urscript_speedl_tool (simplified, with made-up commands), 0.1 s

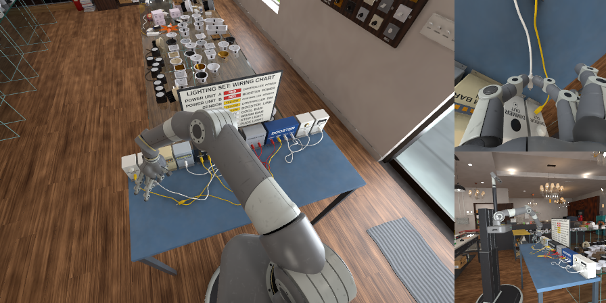R -347 904 473, -13 98 -12, -55 -17 -82, 5, tips 0 -14 175, 30 94 176, 0 14 177, -30 99 175. Base. Head 5 54. Camera 970, 0 81 59, 100 0 0

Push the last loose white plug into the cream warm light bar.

speedl(in_tool([0.039, -0.065, -0.017, -0.46, -0.23, 0.82]), a=5)
rq_move(255)
set_thumb([0.000, 0.000, 0.000])
set_index([0.000, 0.000, 0.000])
set_middle([0.000, 0.000, 0.000])
set_ring([0.000, 0.000, 0.000])
set_base([0.000, 0.000, 0.00])
set_head([0.00, 0.00])
